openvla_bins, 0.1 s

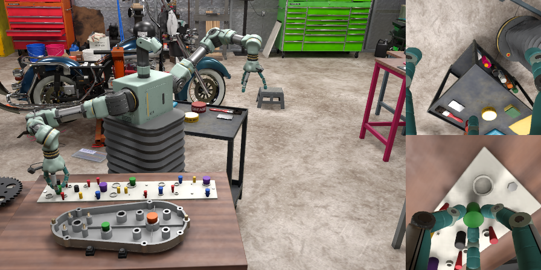R -623 221 1555, -1 90 43, -24 -42 88, 25, tips 0 -20 147, 17 10 148, -19 11 147. L 266 -271 2025, -2 91 42, -56 34 -75, 142, tips 0 82 147, 71 -41 147, -71 -41 147. Base. Camera 1909, 1 -91 -42

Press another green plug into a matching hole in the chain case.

133 122 116 128 122 125 16 128 131 127 124 126 127 131 126 127 128 128 128 128 128 128 255 128 128 128 128 128 128 128 128 128 128 128 128
